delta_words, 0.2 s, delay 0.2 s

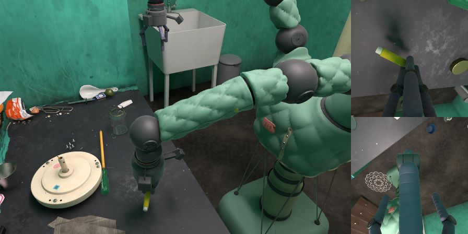R -75 384 1009, 0 100 0, -41 0 91, 102. L -77 595 452, -6 99 15, -83 -13 54, 13. Camera 1452, 0 60 80, 100 0 0

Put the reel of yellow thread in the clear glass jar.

R right 0 tipaway 0 L left 38 up 79 away 86 tipaway 25 ccw 13 tipleft 8 close 13
